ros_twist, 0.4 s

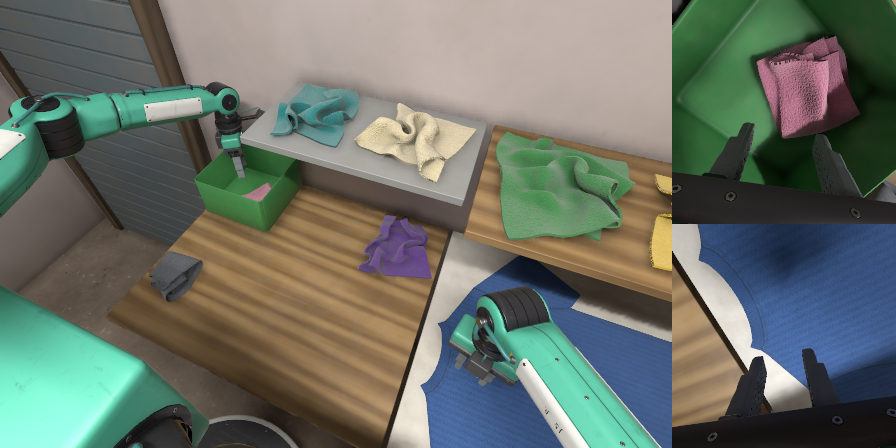R 425 -456 139, -1 -1 -100, -26 -97 2, 36. L 752 264 122, -9 -11 -99, -83 -54 13, 58. Base. Camera 119 -328 808, 60 27 -75, 41 -91 -1

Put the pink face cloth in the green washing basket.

right_twist: {linear: {x: 0.000, y: 0.000, z: 0.000}, angular: {x: 0.00, y: 0.00, z: 0.00}}
right_gripper: {position: 0.036}
left_twist: {linear: {x: 0.004, y: -0.005, z: -0.041}, angular: {x: -0.07, y: 0.13, z: 0.58}}
left_gripper: {position: 0.050}
cmd_vel: {linear: {x: 0.000, y: 0.000}, angular: {z: 0.000}}
